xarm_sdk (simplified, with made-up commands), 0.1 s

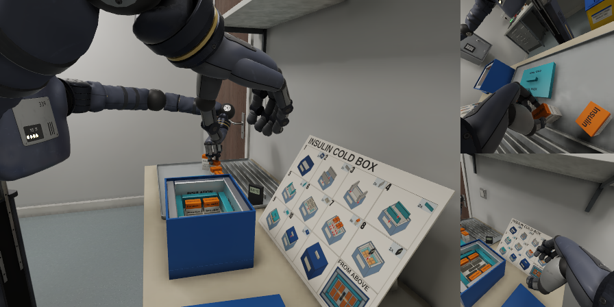R 685 -309 370, -5 47 -88, 78 57 26, 44, tips 15 17 124, 21 76 125, 4 76 125, -13 76 121, -27 79 109. L 510 459 77, 12 -6 -99, 45 89 0, 11, tips 15 -28 124, 15 -65 126, 6 -43 74, -10 -40 65, -22 -39 59. Base. Camera 723 -671 435, -12 95 -27, 99 13 2
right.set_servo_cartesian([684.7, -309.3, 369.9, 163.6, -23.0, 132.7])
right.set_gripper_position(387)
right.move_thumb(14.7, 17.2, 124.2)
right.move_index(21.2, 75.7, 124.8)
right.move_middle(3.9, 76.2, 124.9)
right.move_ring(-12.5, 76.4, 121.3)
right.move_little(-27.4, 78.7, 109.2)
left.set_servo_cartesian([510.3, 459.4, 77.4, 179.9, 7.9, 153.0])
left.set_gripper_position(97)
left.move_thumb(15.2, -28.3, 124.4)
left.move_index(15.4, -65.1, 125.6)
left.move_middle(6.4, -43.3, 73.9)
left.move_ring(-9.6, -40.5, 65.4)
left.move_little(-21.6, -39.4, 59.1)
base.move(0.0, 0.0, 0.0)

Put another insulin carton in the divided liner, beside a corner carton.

right.set_servo_cartesian([684.8, -309.5, 369.8, 163.6, -23.0, 132.8])
right.set_gripper_position(384)
right.move_thumb(14.7, 17.6, 123.6)
right.move_middle(4.0, 75.6, 124.9)
right.move_ring(-12.5, 76.7, 121.2)
right.move_little(-27.3, 79.0, 109.2)
left.set_servo_cartesian([511.0, 458.6, 79.2, 179.9, 7.9, 153.0])
left.set_gripper_position(0)
left.move_thumb(16.1, -38.2, 121.7)
left.move_index(16.4, -55.1, 122.6)
left.move_middle(6.4, -43.2, 71.1)
left.move_ring(-9.6, -40.4, 62.7)
left.move_little(-20.5, -39.4, 56.4)
base.move(-0.1, 0.0, 0.0)
